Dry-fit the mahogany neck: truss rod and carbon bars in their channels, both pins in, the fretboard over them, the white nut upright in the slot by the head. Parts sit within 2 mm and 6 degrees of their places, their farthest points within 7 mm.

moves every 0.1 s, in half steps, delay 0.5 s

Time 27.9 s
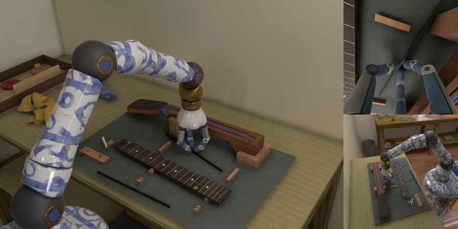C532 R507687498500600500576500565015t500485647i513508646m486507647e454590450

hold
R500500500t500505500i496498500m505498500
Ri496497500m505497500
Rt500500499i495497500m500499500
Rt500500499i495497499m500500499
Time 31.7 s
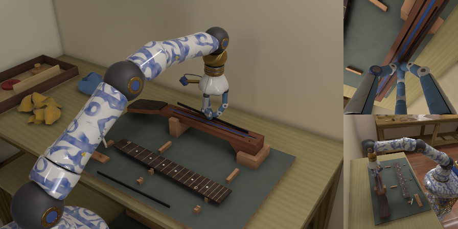C532 R524667515497600502559500581000t500491646i506505646m494504646e468606457

R500502500500502500500
R500502500
R500502500500502500500i486490490m516490489
R499502498
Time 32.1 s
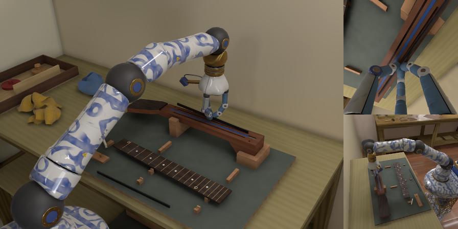C532 R524668515496600501557501582000t500491646i506505646m494504646e469608458

R499502498
R500502500
R502504499
hold
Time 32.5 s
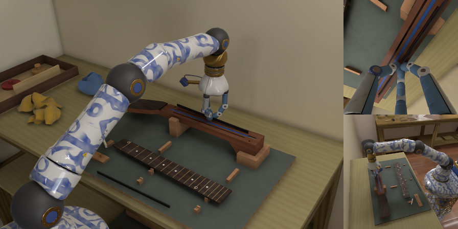C532 R524668516496600501557501582000t500491646i506505646m494504646e469609458

hold
hold
hold
hold
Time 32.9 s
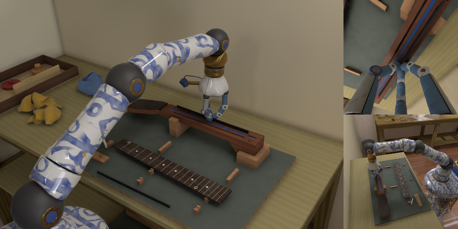C532 R524669515496600501558501582000t500491646i506505646m494504646e469608458

R500494500501500502500
R500490500505500504500
R499492498505500504500
R499496498504500503500
hold
R500500500
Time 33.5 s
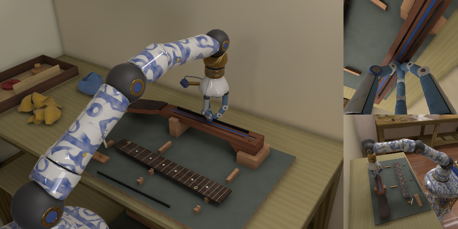C532 R524669515496600501558501582000t500491646i506505646m494504646e469608458

R500502500500502500500
hold
hold
R500502500
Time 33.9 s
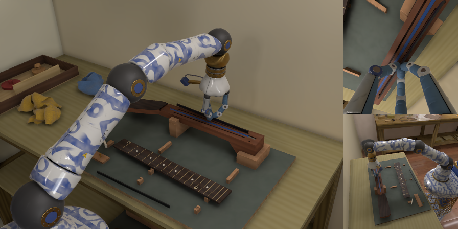C532 R524668515494600504558500582000t500491646i506505646m494504646e470608457

R500502500500502500500
R500502500
R502502499
R502504499500498500500
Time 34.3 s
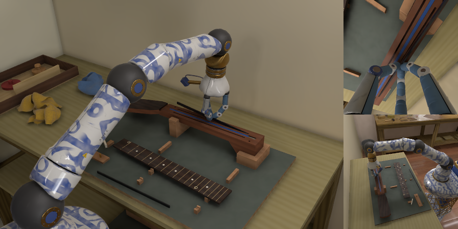C532 R524668515494600504559500581000t500491646i506505646m494504646e470608457

hold
hold
hold
hold
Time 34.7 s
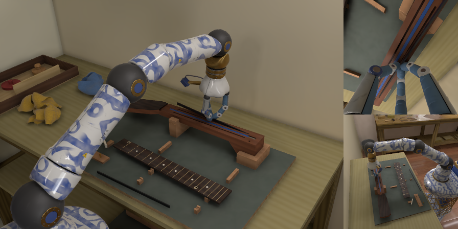C532 R524669515494600504559500581000t500491646i506504646m494504646e470608457

hold
Rt500507496i492495495m508495495
Rt500499500i499500500m501500500
Ri501500500m499500500
Rt500499500i501501500m499501500
Rt500499499i502501499m498501499
Rt500498499i502501499m498501499
Rt500497500i503501500m497501500
Rt500498500m497501500
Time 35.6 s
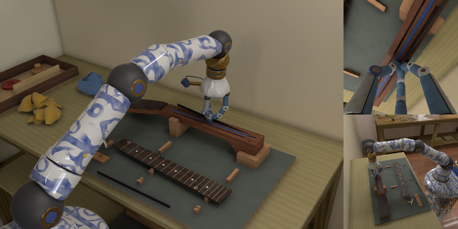C532 R524669515494600504559501581002t500489647i506505646m493505646e470608457

Ri503501500
Ri502501500m498501500
Ri502500501
Rm499500501
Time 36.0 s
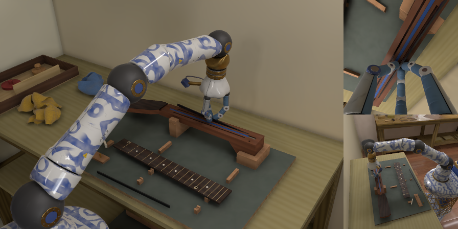C532 R524669515494600504559500581006t500487646i508506646m492506646e470608457

hold
hold
R492490489i501500500m499500500
R479480477
R458480459499500498500
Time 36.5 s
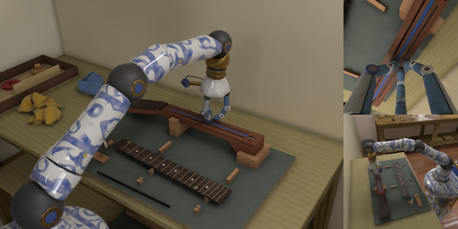C532 R524669515494600504559501581013t500485646i512507646m488508646e470608457

R438490442
R425498431498498496500
R424504427
R421510426496498497500
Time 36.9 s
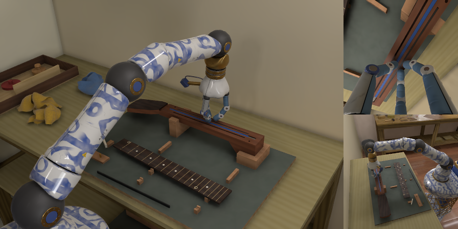C532 R523668514494600504559500581013t500485646i513507647m488507647e469607456

R421514426
R421516426496500500500
R423518425496498500500
R422520428497498499500
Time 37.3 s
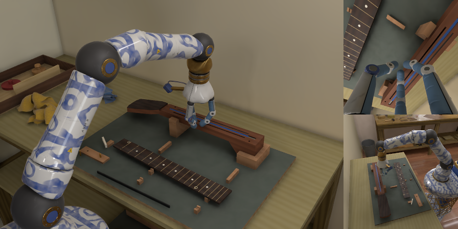C532 R509667501496600504558499582014t500485646i513507647m487507647e457590446

R422520428496500497500
R422522428
R423526430496498500500
R429528433497498499500
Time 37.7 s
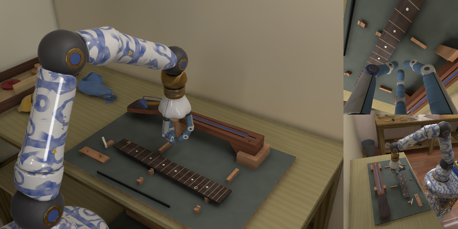C532 R493670485498600503557499582014t500485646i513507647m487507647e443577433

R438530442497498499500
R456526460497500499500
R475520477
R490512489
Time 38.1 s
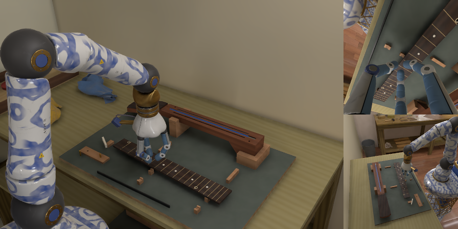C532 R476675469500600502557499582014t500485646i513507647m487507647e432571418

hold
R500500500
hold
hold
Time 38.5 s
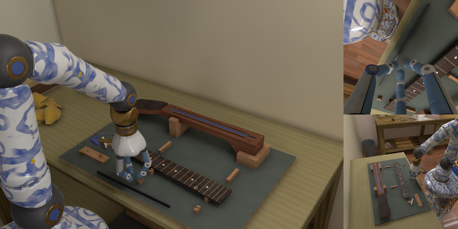C532 R464681459501600501556499583014t500485646i513507647m487507647e425570408

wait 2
R499510498
R500520496
R500524496501500502500
R498522496
R499520498
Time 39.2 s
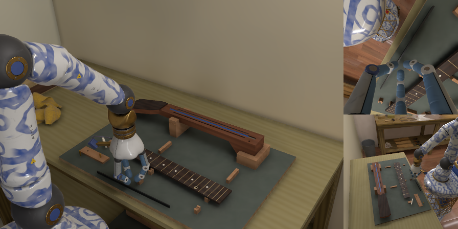C532 R463682458501600500556499583014t500485646i513507647m487507647e424570408

R500516500
R500510500
hold
Ri500501500
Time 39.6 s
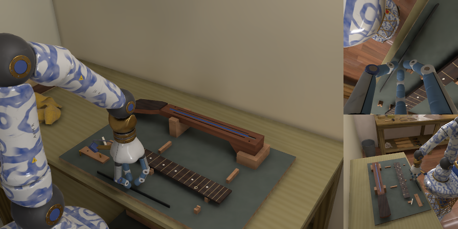C532 R463686457500600500556499583014t500485646i513507647m487507647e426570410

hold
Rt500502500i498499500m502499500
Rt500504500i496498500m504498500
R500500500
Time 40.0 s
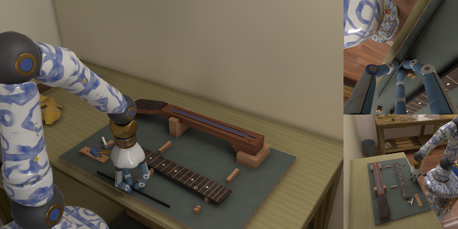C532 R463689457500600501556499583014t500485646i513507646m487507646e427570412

Rt500504500i496498500m504498500
Rt500499500i496498500m504498500
Ri499500500m505497500
R500502500m505497500
Rt500502499i498499499m502499499
Rt500507497i492495496m506496495
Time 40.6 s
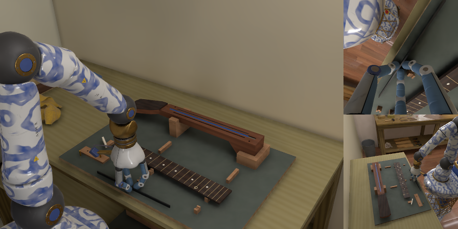C532 R463689457500600501556499583008t500488646i511506647m490506647e427570412

Rt500512495i486492492m512493491
Rt500513493i484491489m515491489
Ri486492490
Ri486491490
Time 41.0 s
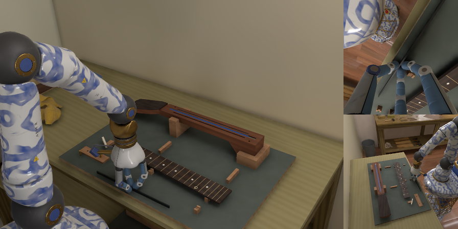C532 R463689457500600501556499583005t500487647i509505647m493504647e427570412

Rm514491491
hold
hold
R507486505
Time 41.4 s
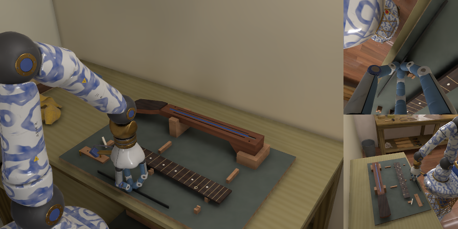C532 R463689457500600500556500583000t500490646i506504645m494504645e427570412

R517472516
R535464532
R552460547
R565460559501500502500
R570464565
